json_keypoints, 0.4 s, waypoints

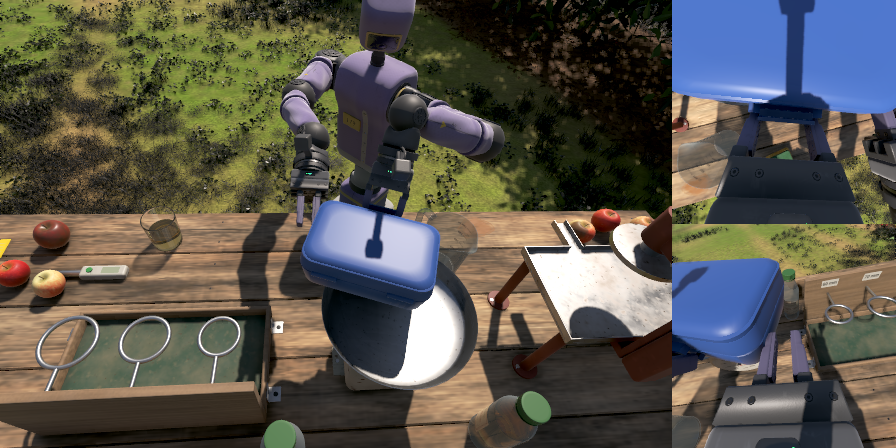R 530 221 289, 73 62 -28, 65 -76 1, 15. L 438 313 297, 52 23 -82, 42 -91 2, 47. Camera 827 511 765, -52 -39 -76, -66 75 6
{"right": {"points": [442.0, 145.9, 322.2, 518.4, 234.0, 288.7, 541.2, 207.4, 288.9]}, "left": {"points": [375.2, 285.4, 395.4, 452.2, 282.4, 297.4, 423.6, 343.5, 296.3]}}

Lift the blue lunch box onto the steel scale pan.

{"right": {"points": [443.9, 156.4, 304.0, 519.2, 245.8, 271.5, 542.7, 218.8, 271.4]}, "left": {"points": [378.4, 292.8, 376.0, 453.2, 296.0, 278.0, 429.3, 348.3, 278.3]}}
